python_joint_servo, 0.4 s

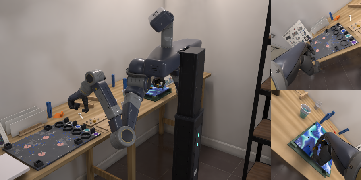R joints 93 38 -36 77 54 -88 -55, 335 -585 77, 0 0 -100, 100 8 0, 6, tips 18 32 106, 18 61 108, 7 45 63, -10 43 56, -22 41 51. L joints 98 56 -47 127 74 -105 7, 322 379 274, 0 0 -100, -100 0 0, 15, tips 17 -26 107, 17 -68 108, 6 -44 74, -10 -40 66, -21 -39 60. Torso joints 619. Base. Camera -589 1463 934, 45 -82 -36, -88 -48 0
right.servo_j([1.622, 0.666, -0.628, 1.346, 0.942, -1.540, -0.968])
right.gripper.move(0.006)
right.move_thumb(0.018, 0.032, 0.106)
right.move_index(0.018, 0.061, 0.108)
right.move_middle(0.007, 0.045, 0.063)
right.move_ring(-0.010, 0.043, 0.056)
right.move_little(-0.022, 0.041, 0.051)
left.servo_j([1.708, 0.985, -0.813, 2.213, 1.292, -1.841, 0.122])
left.gripper.move(0.015)
left.move_thumb(0.017, -0.026, 0.107)
left.move_index(0.017, -0.068, 0.108)
left.move_middle(0.006, -0.044, 0.074)
left.move_ring(-0.010, -0.040, 0.066)
left.move_little(-0.021, -0.039, 0.060)
torso.move(0.619)
base.move(0.000, 0.000, 0.000)

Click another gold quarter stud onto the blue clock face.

right.servo_j([1.620, 0.692, -0.603, 1.211, 0.948, -1.477, -1.057])
right.gripper.move(0.000)
right.move_thumb(0.018, 0.036, 0.104)
right.move_index(0.019, 0.054, 0.105)
right.move_middle(0.007, 0.044, 0.064)
right.move_little(-0.021, 0.041, 0.051)
left.move_middle(0.006, -0.044, 0.073)
